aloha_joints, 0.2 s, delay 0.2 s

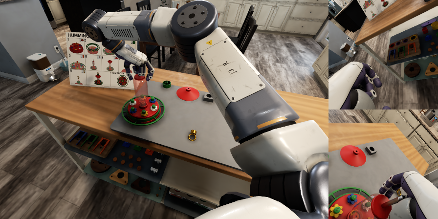R joints 110 15 -121 52 101 -115 147, 632 -254 211, 0 0 -100, -51 -86 0, 54, tips 16 13 124, 23 82 125, 6 81 125, -10 42 61, -22 40 56. L joints 62 92 -76 126 72 -37 16, 450 340 76, 8 -4 -100, -90 42 -9, 23, tips 17 -20 106, 16 -73 108, 6 -44 74, -10 -40 66, -21 -39 59. Torso joints 650. Base. Head -33 44. Camera 119 -45 546, 61 -39 -69, -54 -84 0
[1.082, 1.610, -1.333, 2.194, 1.251, -0.637, 0.273, 0.24, 0.017, -0.020, 0.106, 0.016, -0.073, 0.108, 0.006, -0.044, 0.074, -0.010, -0.040, 0.066, -0.021, -0.039, 0.059, 1.917, 0.269, -2.105, 0.910, 1.767, -2.011, 2.571, 0.56, 0.016, 0.013, 0.124, 0.023, 0.082, 0.125, 0.006, 0.081, 0.125, -0.010, 0.042, 0.061, -0.022, 0.040, 0.056, 0.650, 0.000, 0.000, 0.000, -0.573, 0.761]

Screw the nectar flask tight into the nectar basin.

[1.082, 1.609, -1.334, 2.195, 1.248, -0.637, 0.276, 0.24, 0.017, -0.020, 0.106, 0.016, -0.073, 0.108, 0.006, -0.044, 0.074, -0.010, -0.040, 0.066, -0.021, -0.039, 0.059, 2.045, 0.430, -2.122, 1.334, 1.546, -1.745, 2.176, 0.53, 0.015, 0.014, 0.124, 0.023, 0.080, 0.125, 0.006, 0.080, 0.125, -0.010, 0.041, 0.066, -0.021, 0.039, 0.059, 0.650, 0.000, 0.000, 0.000, -0.572, 0.761]
